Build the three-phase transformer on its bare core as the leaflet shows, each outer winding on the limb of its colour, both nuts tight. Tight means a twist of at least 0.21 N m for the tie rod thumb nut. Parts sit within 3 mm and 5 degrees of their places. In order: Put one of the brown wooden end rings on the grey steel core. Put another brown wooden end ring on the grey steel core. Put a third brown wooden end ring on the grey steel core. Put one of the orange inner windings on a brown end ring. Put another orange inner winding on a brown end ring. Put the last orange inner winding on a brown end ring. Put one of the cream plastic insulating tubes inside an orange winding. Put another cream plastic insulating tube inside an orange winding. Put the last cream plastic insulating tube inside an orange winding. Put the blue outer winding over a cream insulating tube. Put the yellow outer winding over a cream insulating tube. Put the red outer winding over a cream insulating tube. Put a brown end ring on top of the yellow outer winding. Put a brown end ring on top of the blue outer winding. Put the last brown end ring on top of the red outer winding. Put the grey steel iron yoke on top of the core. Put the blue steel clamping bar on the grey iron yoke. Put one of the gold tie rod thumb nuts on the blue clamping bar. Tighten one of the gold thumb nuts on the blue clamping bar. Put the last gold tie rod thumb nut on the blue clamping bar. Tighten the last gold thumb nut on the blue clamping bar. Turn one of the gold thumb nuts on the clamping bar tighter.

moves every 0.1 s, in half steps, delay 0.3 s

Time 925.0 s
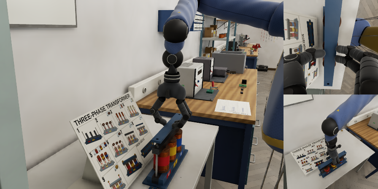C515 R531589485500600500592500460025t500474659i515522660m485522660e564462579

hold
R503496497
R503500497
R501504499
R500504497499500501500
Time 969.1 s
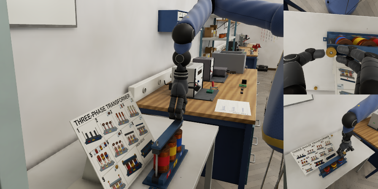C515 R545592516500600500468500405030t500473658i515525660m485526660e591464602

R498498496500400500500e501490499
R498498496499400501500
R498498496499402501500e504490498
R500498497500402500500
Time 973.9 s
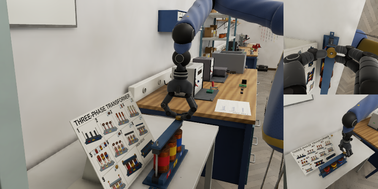C515 R544592516500600500592500460019t500479658i515519659m485522661e590458600

R498500493500602500500e503516505
R497500495500600500500
R497500495500600500500
R497500495500598500500e505516507
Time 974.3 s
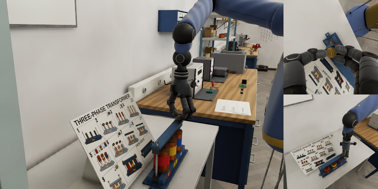C515 R545592516500600500541500409019t500479658i515519659m485521661e591461601

R497500495501598499500
R497500495501596499500e503512508
R497502495500596500500t500506498m500491495
R498502496500596500500e508514509
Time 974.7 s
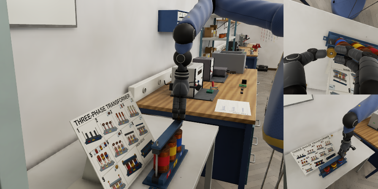C515 R545592516500600500471500404019t500479658i515519659m485521661e592464602

R498500496500588500500m500492496
R497500497500554500500
hold
hold
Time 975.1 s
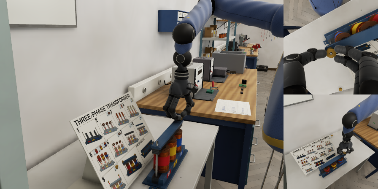C515 R545592516500600500421500439019t500478658i515518659m485520661e591466603

R500498497500500500500
hold
hold
hold
hold
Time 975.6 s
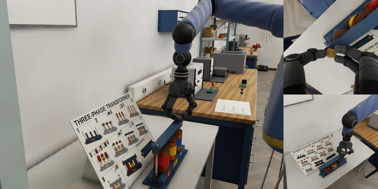C515 R545592515500600500409501460019t500478658i515518659m485521661e591467603

R500498497500500500500
Ri500494496
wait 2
Rt500504499i500496498m500494497
R500500497t500501500i500499500m500499500
R499500499499498501500t500499500i500501500m500501500
Rt500497500i500503500m500503500
Rt500496500i500504500m500504500
Rt500494501i500507500m500506500
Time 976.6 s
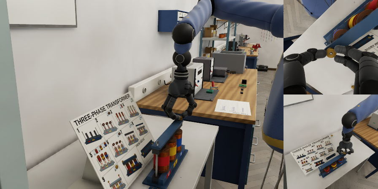C515 R545592515501600500409501459019t500478658i515518659m485521661e591467603

Rt500493500i500508500m500507499
R501498496t500495500
Rt500498500i500504501
Rm500501500
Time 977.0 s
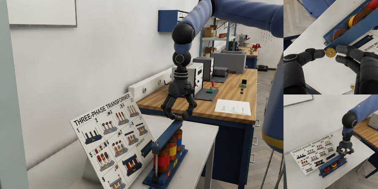C515 R545593516500600500409500459030t500472659i515524659m485525661e592467603

hold
Ri500501500
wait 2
R500490497
R500466497
R496450507501498501500
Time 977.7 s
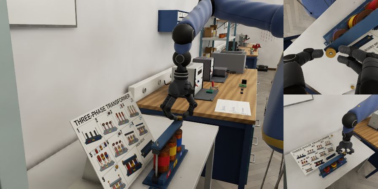C515 R545593516500600500409500459038t500469659i515529660m485529660e592467603

R484456542500488500500
R470478575500478500500e557486527
R453498595500472500500
R442512595500470500500
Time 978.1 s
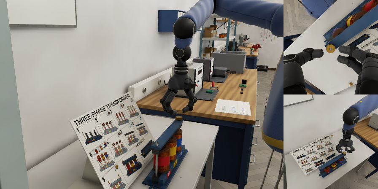C515 R544586517499600500410499457038t500469659i515530660m485530660e594463604

R435524587501470499500e513518512
R426526579503468500500e497512503
R418526571503468503500e484514497
R414528566503468503500e473520492
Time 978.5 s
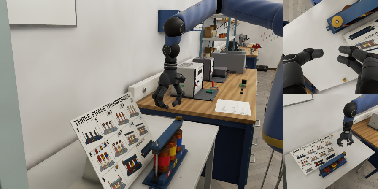C515 R534586537501600499420500440038t500469659i515530660m485530660e604463609

R413530562501468501500e464520486
R410532556501468501500e456518480
R405532549502468504500e446522473
R404532548503468503500e442522469
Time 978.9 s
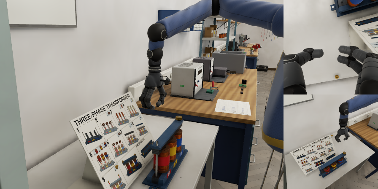C515 R517593552501600500436500423038t500469659i515530660m485530660e600465608

R401532545503468503500e436524464
R400536542503470503500e433528458
R403536542503470503500e431530454
R403534542502470504500e428530449
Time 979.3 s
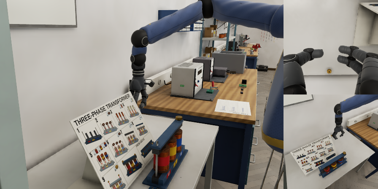C515 R497600563501600499456500410038t500469659i515530660m485530660e590469602

R403536542502468504500
R403538545503468503500
R408540546503470503500
R416540546503472503500e430572437
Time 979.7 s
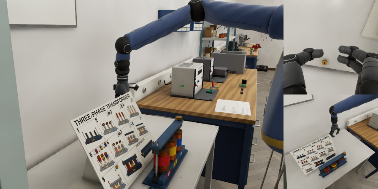C515 R479607572501600499473500404038t500469659i515530660m485530660e575474593

R438536536503478503500e446568449
R462528522503486503500e462554461
R482512508503492503500
hold
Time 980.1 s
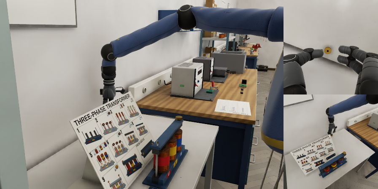C515 R458616583501600499497499400038t500469659i515530660m485530660e561484580

R500496494
hold
hold
hold
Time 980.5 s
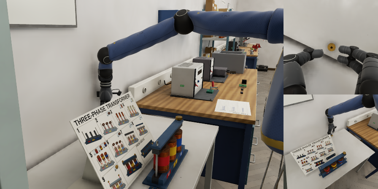C515 R454619586500600500502500400038t500469659i515530660m485530660e557489576

hold
R503498497
hold
hold
R498508496
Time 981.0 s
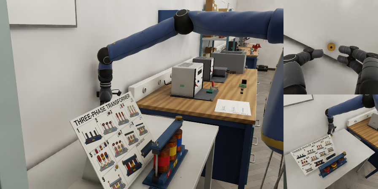C515 R454619586500600500502500400038t500469659i515530660m485530660e556489576

R498520496e490542491
R498542496e487560488
R501558499e486566485
R501554496
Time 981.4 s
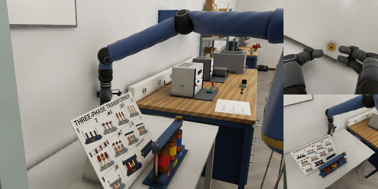C515 R454620586500600500502500400038t500469659i515530660m485530660e556490576

R503534497
R501512499
hold
hold
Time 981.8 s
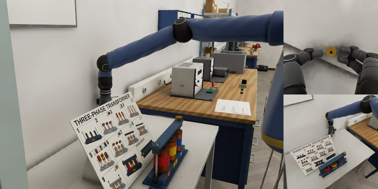C515 R454631585500600500502500400038t500469659i515530660m485530660e555500575

Rt500504500i500496500m500496500
Rt500511500i500489500m500489500
Rt500506498i500495499m500495499
Rt500512494i500491496m500491496
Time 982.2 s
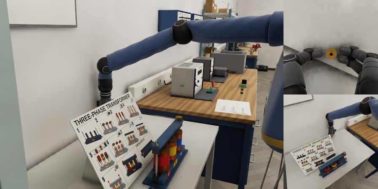C515 R454633586500600500502500400038t500469659i515529660m485529660e555502574

R503496497t500516491i500487494m500488494
R501484496t500514493i500488495
R503466497t500512495i500487495m500489496
R508438494t500513495i500486495m500488496
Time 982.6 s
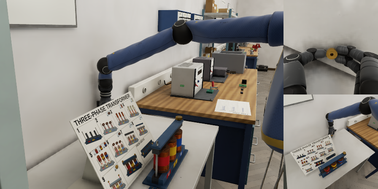C515 R454633586500600500502500400021t500478657i515522659m485522658e555502574

R516416491500498500500m500489496
R533406481500494500500t500512494i500487494m500490496
R551408473499490499500t500510495i500489495m500492497e540432539
R565416467499488499500t500509496i500490495m500493497e552428544
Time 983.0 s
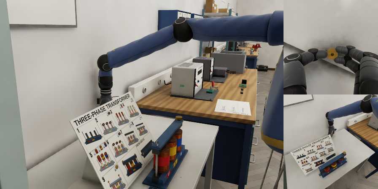C515 R455627585500600500502500400017t500481656i515521659m485519658e557497577

R574424459499486499500t500508496i500491496m500494497
R581434452497484497500t500507497
R581440446497482497500i500492497m500495498
R583448440497480497500t500506497
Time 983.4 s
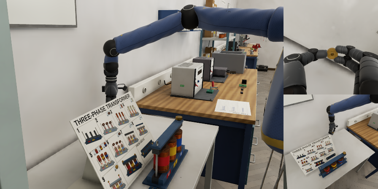C515 R462611582499600501507501400017t500480657i515521659m485519659e567481587

R583452437500480497500e547458526
R581456433500480497500i500493496e541460520
R578460428497478497500t500506497e536466516
R576464424497478497500e533470514
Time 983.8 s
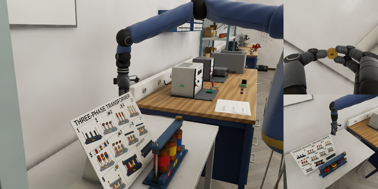C515 R481597571499600501521501402018t500480657i515521660m485519659e580470596

R573468418497478497500i500493497m500496498
R567470413498476496500
R563474409500476497500m500495498
R557476403499476499500e495482490
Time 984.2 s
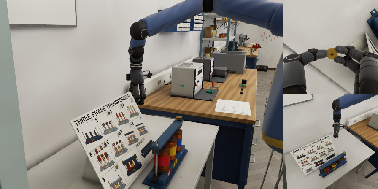C515 R498589557499600501535501407018t500480657i515521659m485519659e589461600

R554478398499476499500e488480484
R548480395497474497500e477482477
R539484393497474497500
R529486389499476499500
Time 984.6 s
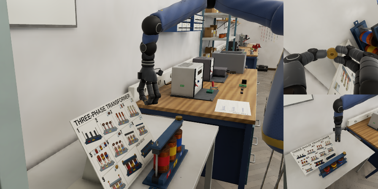C515 R511583539499600501551501414018t500480657i515521659m485519659e591456600

R523490387500476497500
R518490387500476497500e442490448
R511492386499476499500e440490444
R506494385499478499500e437498441
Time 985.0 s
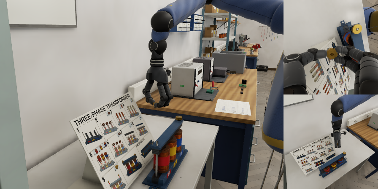C515 R520580518499600500565501424018t500480657i515521659m485519659e585452593

R501496385499478499500e434502436
R494500387497478500500e435504429
R488502387499478501500
R484504389500480500500
